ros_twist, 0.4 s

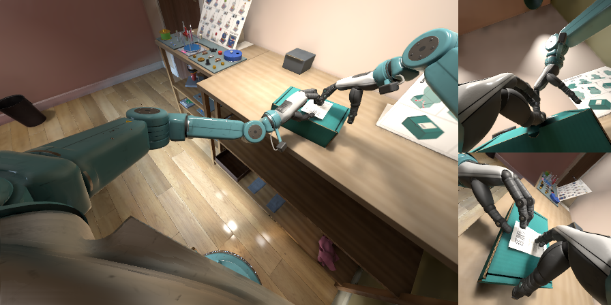R 706 -127 898, -4 -6 -100, 63 77 -7, 96, tips 15 -12 123, 21 106 124, 4 107 125. L 662 -59 915, 60 -71 -38, -48 6 -88, 24, tips 15 -27 125, 21 -66 125, 4 -66 125. Base. Camera 186 29 1230, 54 23 -81, 40 -92 0

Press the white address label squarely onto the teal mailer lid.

right_twist: {linear: {x: 0.000, y: 0.000, z: 0.000}, angular: {x: 0.00, y: 0.00, z: 0.00}}
right_gripper: {position: 0.096}
right_thumb: {thumb_x: 0.000, thumb_y: 0.000, thumb_z: 0.000}
right_index: {index_x: 0.000, index_y: 0.000, index_z: 0.000}
right_middle: {middle_x: 0.000, middle_y: -0.004, middle_z: 0.001}
left_twist: {linear: {x: -0.020, y: 0.015, z: 0.008}, angular: {x: 0.02, y: 0.00, z: 0.00}}
left_gripper: {position: 0.030}
left_thumb: {thumb_x: 0.000, thumb_y: 0.013, thumb_z: 0.000}
left_index: {index_x: 0.000, index_y: -0.012, index_z: -0.001}
left_middle: {middle_x: -0.001, middle_y: -0.014, middle_z: 0.000}
cmd_vel: {linear: {x: 0.000, y: 0.000}, angular: {z: 0.000}}
